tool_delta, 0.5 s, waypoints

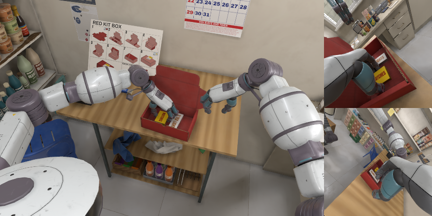R 232 699 666, 3 97 23, -99 0 12, 40, tips 21 27 154, 30 88 155, 6 88 155. L 19 875 784, 5 99 13, -93 0 36, 49, tips 22 -22 153, 30 -90 155, 6 -91 154. Base. Camera 1720, 1 72 69, 100 -2 0

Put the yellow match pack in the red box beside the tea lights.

R500500500500500500501t500500500i500500500m500500500 L498501469500500500503t500501500i500498500m500499500 B500500500
